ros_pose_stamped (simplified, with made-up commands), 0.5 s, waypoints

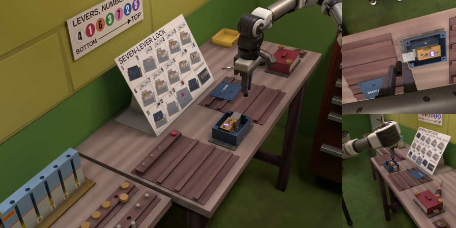R 569 104 131, -1 0 -100, -11 99 0, 14. Base. Camera 15 1150 882, 52 -61 -59, -78 -63 -4
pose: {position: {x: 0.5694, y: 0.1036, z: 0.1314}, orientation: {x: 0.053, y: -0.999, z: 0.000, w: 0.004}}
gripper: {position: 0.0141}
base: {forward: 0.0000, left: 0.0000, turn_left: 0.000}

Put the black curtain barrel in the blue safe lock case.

pose: {position: {x: 0.5476, y: 0.1828, z: 0.0835}, orientation: {x: 0.049, y: -0.999, z: -0.003, w: 0.002}}
gripper: {position: 0.0001}
base: {forward: -0.0001, left: 0.0001, turn_left: 0.000}
